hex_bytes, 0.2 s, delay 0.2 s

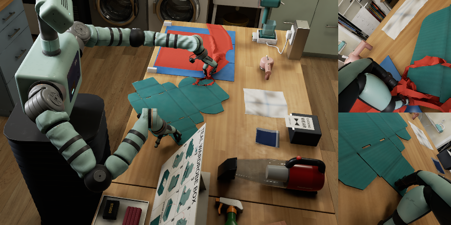R 10 1047 976, -7 100 -3, 87 8 49, 81, tips 13 -11 103, 18 89 104, 3 90 105. L 234 1048 1458, 1 100 0, -99 1 15, 0, tips 14 -20 104, 17 -34 102, 4 -33 103. Base. Camera 1966, 1 67 74, 100 -2 0

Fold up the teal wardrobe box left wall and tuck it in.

7FC80380380080080000080080080080080080080080080073B7C27A98AC76080FFFF800800800800800800800800800800800800
